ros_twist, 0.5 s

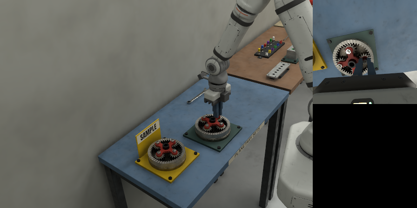R 446 -120 74, -1 0 -100, -36 -93 0, 12. Base. Camera 143 881 814, 42 -73 -54, -89 -44 -11

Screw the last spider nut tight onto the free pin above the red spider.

twist: {linear: {x: 0.001, y: -0.001, z: 0.000}, angular: {x: -0.02, y: 0.00, z: -2.19}}
gripper: {position: 0.007}
cmd_vel: {linear: {x: 0.000, y: 0.000}, angular: {z: 0.000}}
